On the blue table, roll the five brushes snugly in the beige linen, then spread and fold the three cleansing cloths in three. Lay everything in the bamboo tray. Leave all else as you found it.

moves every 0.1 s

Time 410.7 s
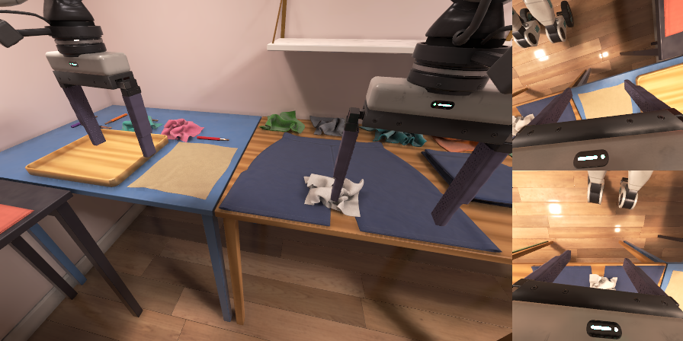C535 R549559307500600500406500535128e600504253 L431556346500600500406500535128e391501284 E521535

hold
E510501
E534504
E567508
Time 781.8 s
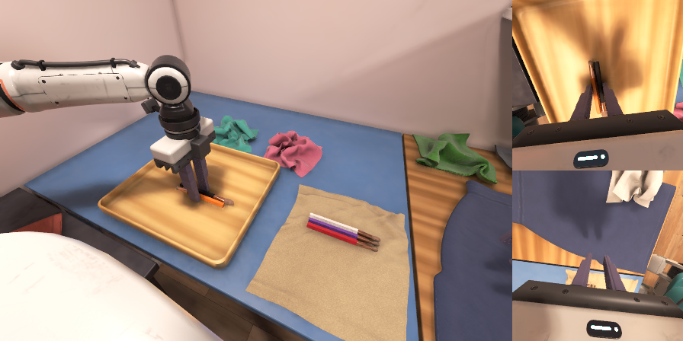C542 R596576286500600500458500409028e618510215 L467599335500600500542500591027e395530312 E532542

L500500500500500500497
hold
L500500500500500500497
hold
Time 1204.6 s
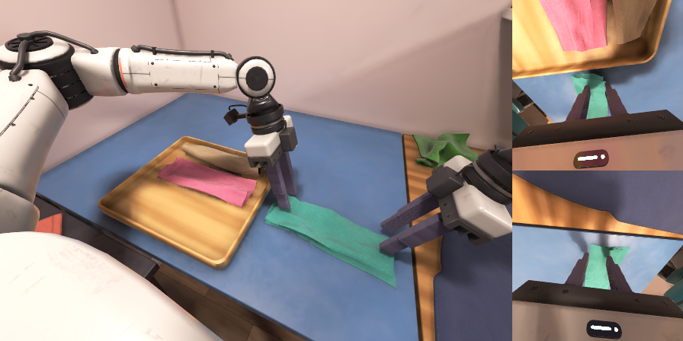C542 R564596304467594510455494411042e618531229 L519596328528594480542506590037e426528329 E532542

R501508501 L501508502e500499500
R501507501 L501507501
R500506501 L500507500
R500505500 L500505500
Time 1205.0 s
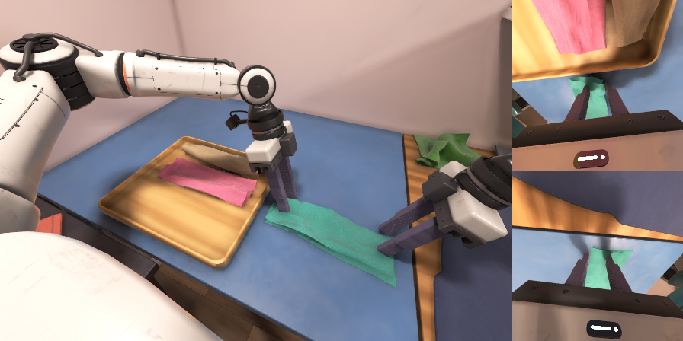C542 R564599304467594510455494411042e618533229 L520599328528594480542507590040e427528330 E532542

R500504500 L500503500
hold
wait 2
R500501500500500500495 L500501500500500500497
hold
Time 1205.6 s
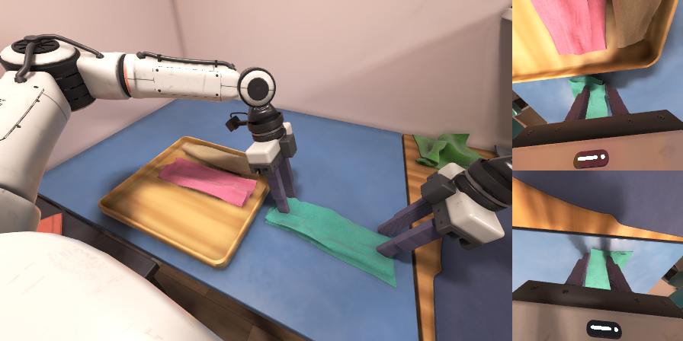C542 R564599304467594510455494411042e618533229 L520599328528594480542506590040e427528330 E532542

R500502500500500500493 L500501500500500500493
hold
R501501500499500500495 L500502501499500500496
hold
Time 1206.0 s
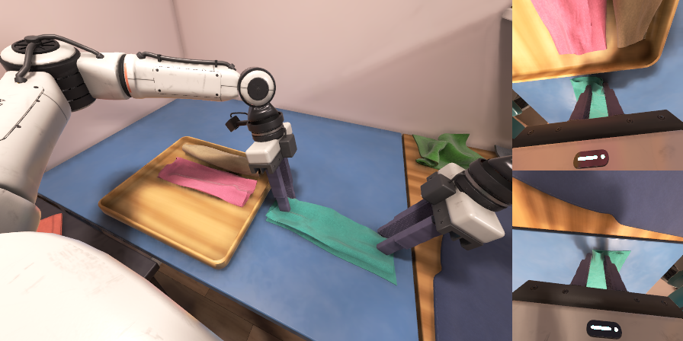C542 R564599304467594509455493411030e618533230 L520599328528594479543507590029e427528330 E532542

R500502501499500500496 L500501501499499500496
hold
R500502500499500500496 L500502500500500501496
L500502500499500501500
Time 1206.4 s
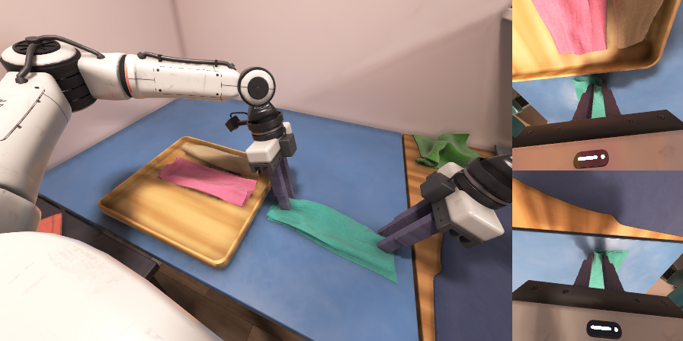C542 R564599304466594508455492411023e617533230 L520599328528594479542508590021e427528330 E532542

R500502500499500501495 L500502501499500501496
L500502501499500501500
R501502501499500500496 L499502500499500501496
R500502501499500500500
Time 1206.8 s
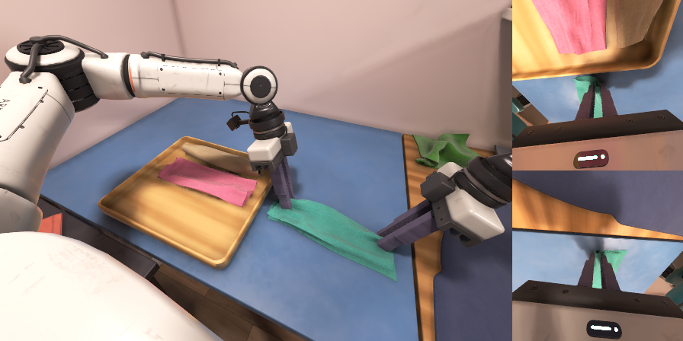C542 R564599304465594507455490411015e617534231 L520599328527593477542510590014e428529330 E532542

R500502500499500500495 L500502501499500501496
R501502500498500500500 L500502500498500501500
R501502500498500501496 L500502500498500501496
hold
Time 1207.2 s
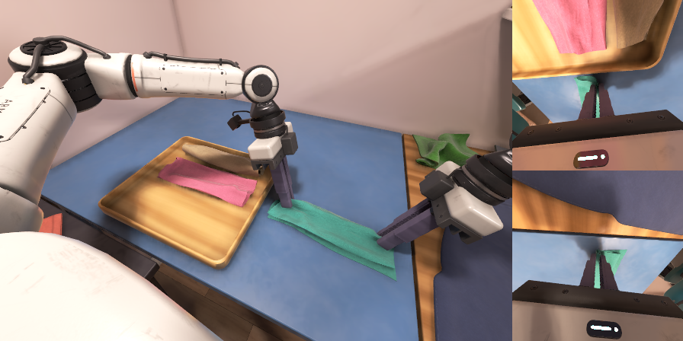C542 R564599304464593505455488412010e617534232 L520599328526593475542513590008e429529330 E532542

R501502500499500500500 L499502501499500501497
L499502501
R500502500499500500496 L499502500499500501500
R501502500499500500500
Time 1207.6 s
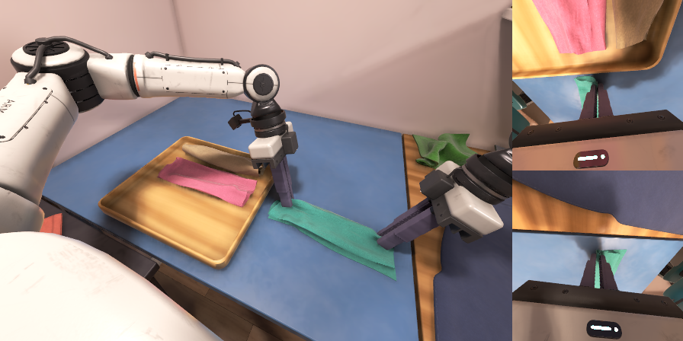C542 R564599305464593504455486412010e616534232 L520599328526593473542514590005e429529331 E532542

Re499496501 L499502500499500501497
R500502500499500500500
hold
hold
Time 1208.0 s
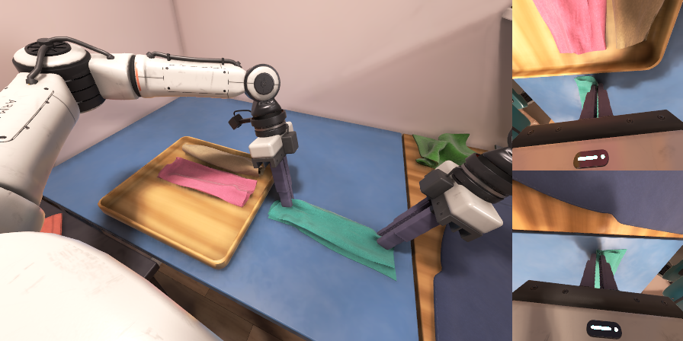C542 R564599305464593503455485412010e616533232 L520599328525593473541515590004e430529331 E532542

R500499499 L499498499
R500495497500499500500 L498494498501500500500
R499489496 L497489496
R497483495500498500497 L497484494
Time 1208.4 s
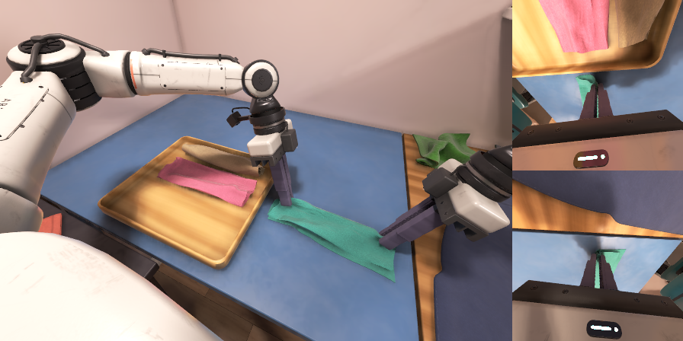C542 R564597303463593503456485412009e616532232 L519597327525593474541514590004e428528330 E532542

R496480495501498500497 L497481494
R496479494 L496479493
R494477495501499500500 L493476493501500500500e490488495
R491474496 L491473494501500499500e489487494
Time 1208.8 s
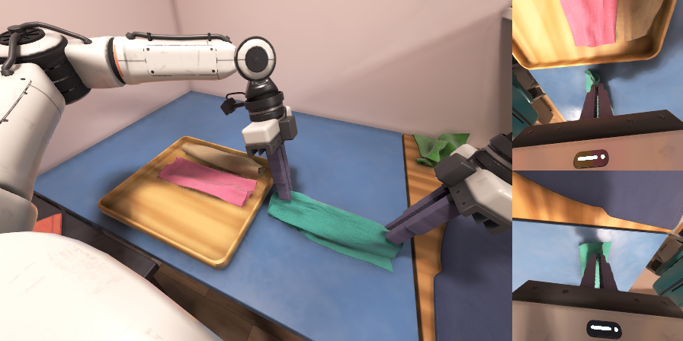C542 R562587301464593504458487410009e617528230 L517587324526593474541513590004e425524328 E532542

R488471496502499500500 L488472495501501499500
R486470497502500500500 L485471495502501499500
R484471498502500500500e495482501 L482471496
R480475499502500500500 L479474497502500500500
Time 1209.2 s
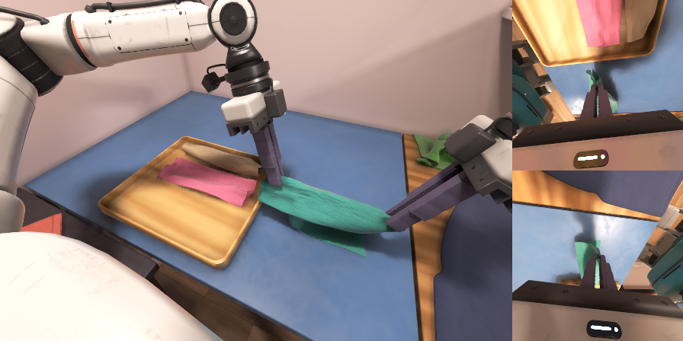C542 R556574300464593506458490410009e615521230 L510574322527593477542510590004e418521325 E532542

R475482501503500500500 L475482500502500500500
R470488503 L470489502502500500500
R467493505502500501500 L466494504
R464496506502500501500 L464497505502500501500
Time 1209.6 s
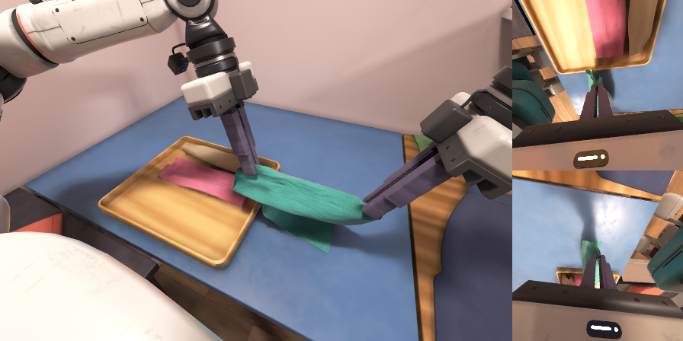C542 R543568301464593510458493409009e611517234 L497568323528594480542507591004e407523320 E532542

R464498506502500501500e486493515 L464498505
R464498506503500501500e485492515 L464498505502501501500
R464498506503500501500e484492515 L463499505502501501500
R463498506502500501500 L463499506502500501500
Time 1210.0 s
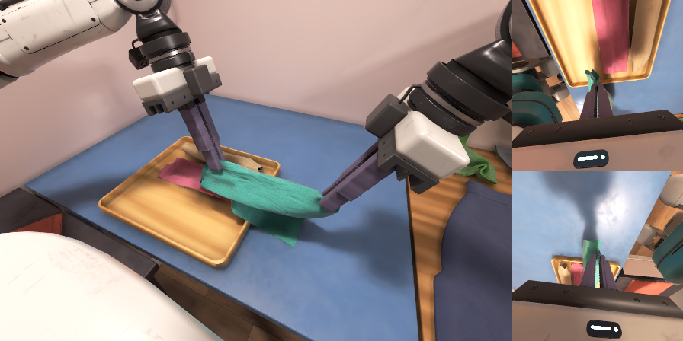C542 R527567303463592513458496409009e604514241 L481567325527595483542504590004e396528313 E532542

R463498506502500501500 L463498506502500501500
R464498506502500502500 L464498505502500501500
R464499506502500502500 L464500505502500502500
R464501506502500501500e479494514 L463502505
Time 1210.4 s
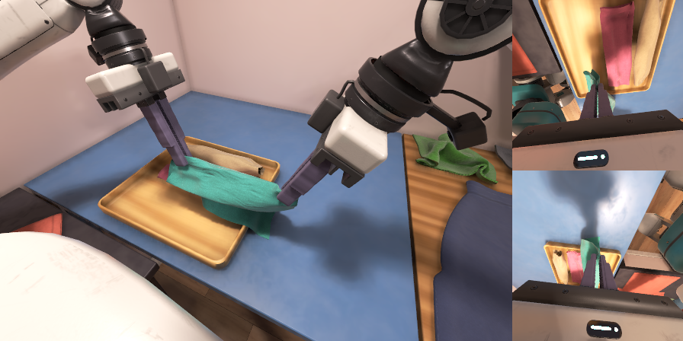C542 R511567306461591515458497409009e595512249 L465567327526595486542502591004e387534304 E532542

R463503505502500501500 L463504505501500502500
R463504505502500502500 L464505505502500502500
R464505505502500502500 L464506505502500502500
R465506505502500502500 L464506505
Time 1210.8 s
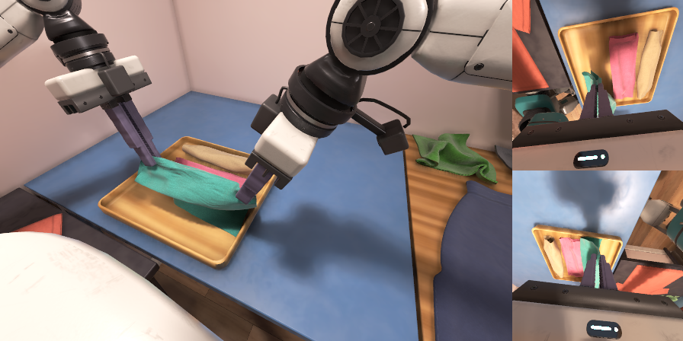C542 R494569308460590517458499409009e584511256 L448569329524596488542501591004e381540296 E532542

R466506505502501502500e477498510 L466506505501500502500e492514485
R470505504 L470506504502500502500
R477503503501500501500 L477504503
R484502502 L483503502
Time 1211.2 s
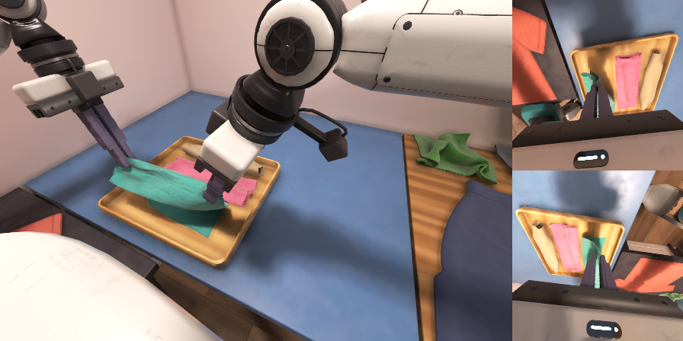C542 R481571310458589519458500409009e575511260 L435571331523597489542500591004e378545290 E532542

R492501501501500501500 L492501501500500501500e497498495
L498500501
hold
hold
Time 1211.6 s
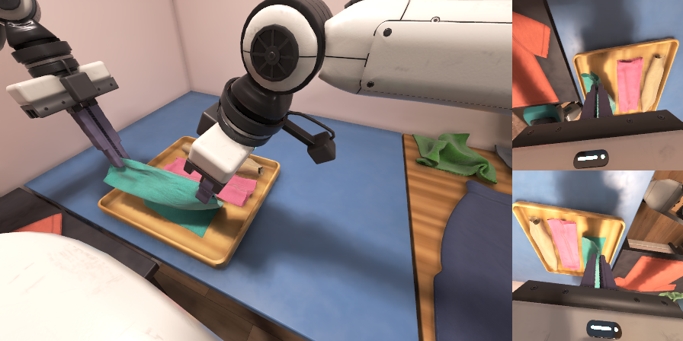C542 R479571310458588520458500409009e573511260 L433572331522597489542500591004e377544289 E532542

hold
hold
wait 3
R499502499 L500501500
R497504497 L499503500
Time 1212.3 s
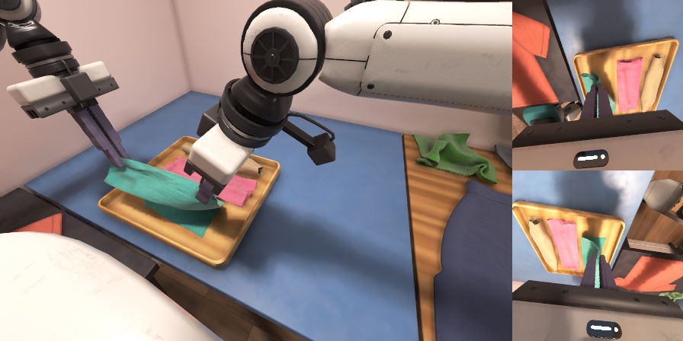C542 R479571310458588520458500409009e573511260 L433572332522597489542500591004e377544289 E532542

R495506495 L499506500
R494507493 L499507500
R494508492 L498508500
R494509492 L498508500
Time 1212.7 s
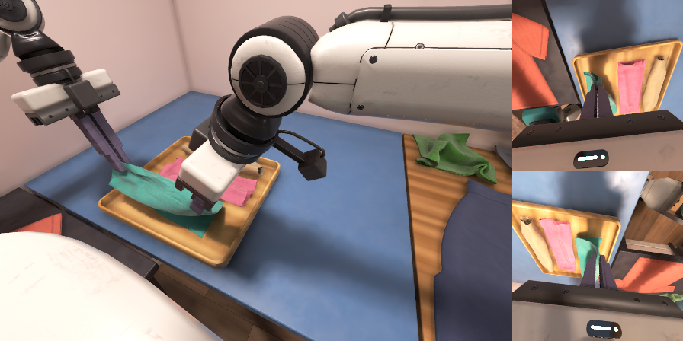C542 R476575307458588520458500409009e573511261 L432575332522597489542501591004e377545287 E532542

R493510492 L499509500
R494511493 L499509501
R496511496e497500501 L499510502
R497512499e497502502 L499511503501500500500
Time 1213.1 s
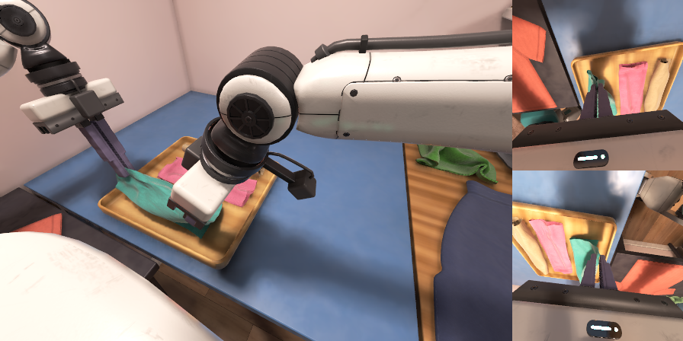C542 R474580304458588520458500409009e571512261 L432580332522597489542500591004e376546285 E532542

R498513502e499504502 L499512503
R500513504 L500512504
R501512506 L501511505
R502512507 L502510506
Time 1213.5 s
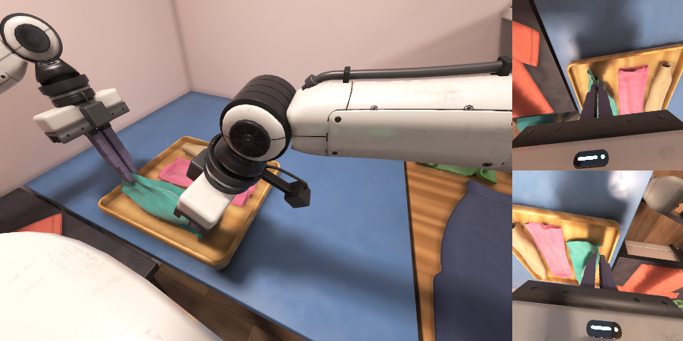C542 R474586306458588520458500409009e570514263 L432585334522597490542500591004e375546284 E532542

R503510509 L502510507
R504509510 L502510507
R504509510 L502510507
R504508510 L502509507
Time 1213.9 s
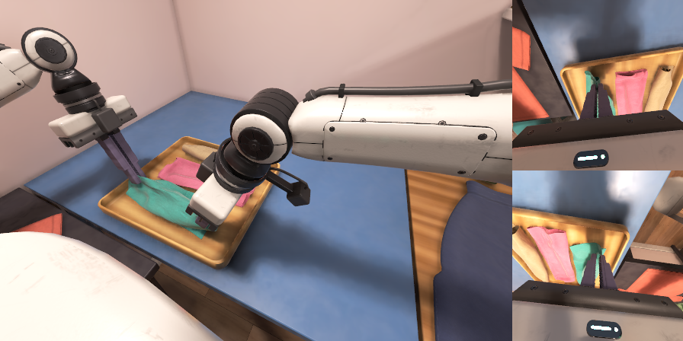C542 R475590311458588520458500409009e571518264 L433589337522597490542500591004e376545286 E532542

R504507510 L502508506
R504506510 L503507505
R504506509 L503506505
R505505509 L502506505
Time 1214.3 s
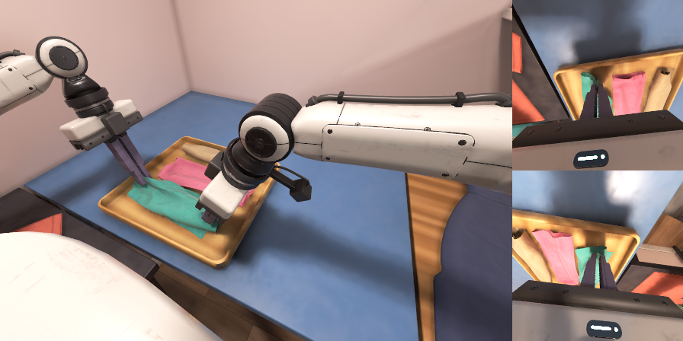C542 R477592315458588520458500409009e571522265 L434592340522597490542500591004e376545287 E532542

R505505508 L502506505
R504505508 L502506505
R504504508 L502505505
R503504507e498501501 L502505504
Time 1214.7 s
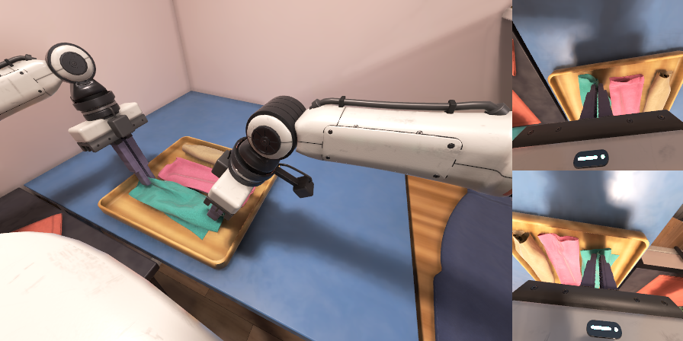C542 R479594318457588520458500409009e571524265 L435595342522597490542500591004e377544288 E532542

R502503506 L502504503
R501501504 L501502503
R501501502
hold
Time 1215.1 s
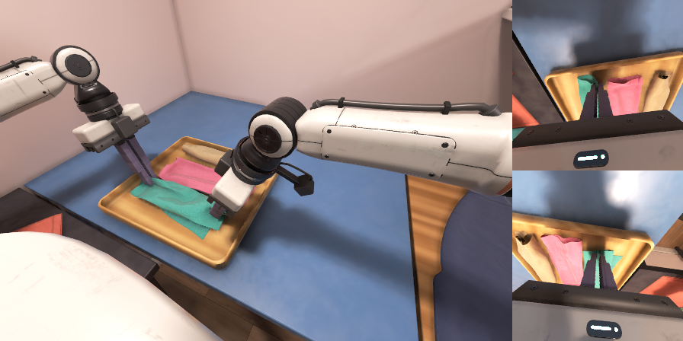C542 R480595320458588520458500409009e570525266 L435596343522597490542500591004e377544289 E532542

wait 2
R500500499 L500500499
R499500498
R499500498 L499500498
R499500497 L499501497
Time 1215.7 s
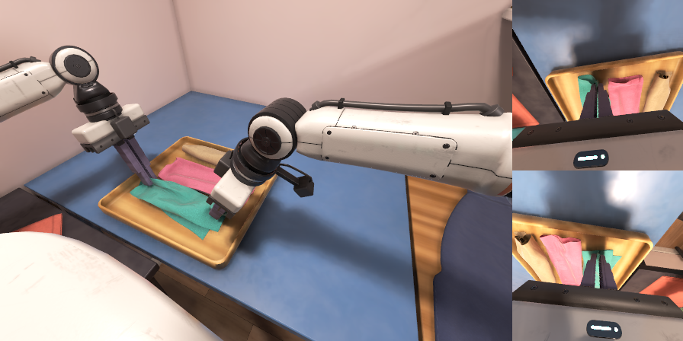C542 R479595319458588520458500409009e570524265 L435596342522597490542500591004e377544289 E532542

R499500497 L499500497
R499500498 L499500498500500500509
L499500499
R499500500500500500505 L500500500500500500510
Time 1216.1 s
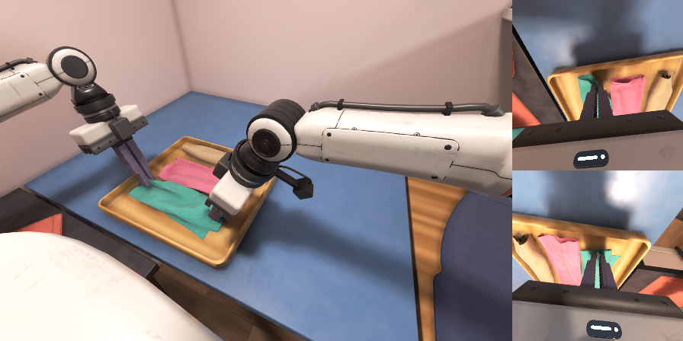C542 R479595318458588520458500409009e570524265 L435596341522597490542500591004e377544288 E532542

L500500500500500500504
R501500501500500500507 L500500500500500500507
hold
R501500502500500500504 L500500501500500500505
